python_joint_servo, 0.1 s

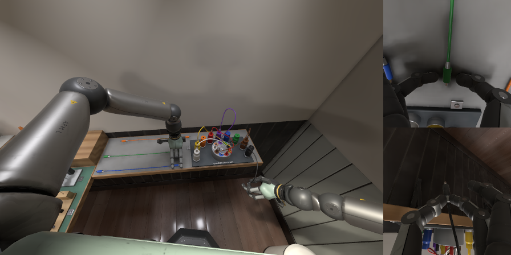R joints 64 80 -119 119 -1 -13 -38, 423 -284 816, 49 42 -76, -74 66 -12, 1, tips 0 -9 145, 23 41 147, 0 10 147, -23 41 147. L joints 96 18 -127 85 -55 8 -13, 558 126 851, 0 0 -100, 99 15 0, 26, tips 0 23 129, 23 -103 129, 0 -21 130, -23 -102 130. Torso joints 785. Base. Camera 135 5 1513, 69 6 -72, 8 -100 0
right.servo_j([1.125, 1.405, -2.073, 2.081, -0.014, -0.226, -0.663])
right.gripper.move(0.001)
right.move_thumb(0.000, -0.009, 0.145)
right.move_index(0.023, 0.041, 0.147)
right.move_middle(0.000, 0.010, 0.147)
right.move_ring(-0.023, 0.041, 0.147)
left.servo_j([1.675, 0.306, -2.220, 1.488, -0.963, 0.142, -0.224])
left.gripper.move(0.026)
left.move_thumb(0.000, 0.023, 0.129)
left.move_index(0.023, -0.103, 0.129)
left.move_middle(0.000, -0.021, 0.130)
left.move_ring(-0.023, -0.102, 0.130)
torso.move(0.785)
base.move(0.000, 0.000, 0.000)

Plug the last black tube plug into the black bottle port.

right.servo_j([1.237, 1.520, -1.983, 2.177, -0.269, -0.170, -0.608])
right.gripper.move(0.000)
right.move_thumb(0.000, 0.000, 0.141)
right.move_middle(0.000, -0.003, 0.142)
right.move_ring(-0.023, 0.042, 0.147)
left.gripper.move(0.025)
left.move_thumb(0.000, 0.022, 0.129)
left.move_middle(0.000, -0.020, 0.131)
left.move_ring(-0.023, -0.104, 0.127)
